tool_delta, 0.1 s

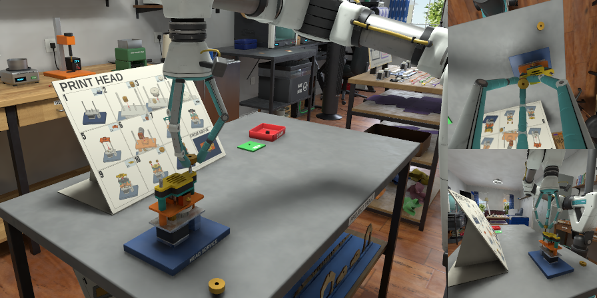R -58 257 654, 0 100 0, -99 0 -17, 19, tips 0 -14 199, 15 8 199, -13 8 199. Base. Camera 415, 0 34 94, 100 0 0

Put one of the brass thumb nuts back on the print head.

R499500505500500500485t500514495i479488492m520490492 B500500500
